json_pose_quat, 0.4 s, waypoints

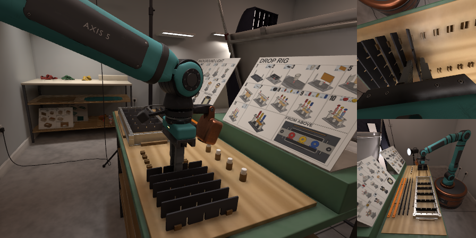R 552 15 47, 0 0 -100, 17 98 0, 20. Camera 314 -360 299, 52 81 -27, 85 -53 5
{"arm": {"position": [0.552, 0.015, 0.047], "rotation": [0.000, -0.087, -0.996, 0.000], "gripper": 0.020}}

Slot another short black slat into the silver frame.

{"arm": {"position": [0.552, 0.016, 0.046], "rotation": [-0.003, -0.087, -0.996, 0.000], "gripper": 0.000}}
